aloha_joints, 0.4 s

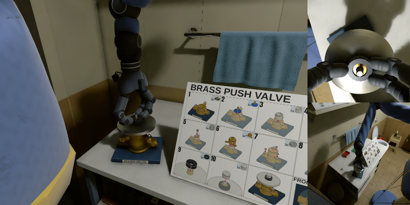R joints 102 10 -131 113 -50 -2 -154, 603 16 934, -1 -1 -100, 95 -31 0, 33, tips 0 -29 159, 15 27 160, -15 27 160. Torso joints 872. Camera 69 -281 1276, 84 36 -42, 37 -93 -4
[1.786, 0.168, -2.289, 1.970, -0.876, -0.043, -2.696, 0.22, 0.000, -0.029, 0.159, 0.015, 0.027, 0.160, -0.015, 0.027, 0.160, 0.872]

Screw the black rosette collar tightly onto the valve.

[1.737, 0.204, -2.219, 1.958, -0.954, -0.057, -2.173, 0.12, 0.000, -0.012, 0.152, 0.015, 0.012, 0.154, -0.015, 0.013, 0.154, 0.872]
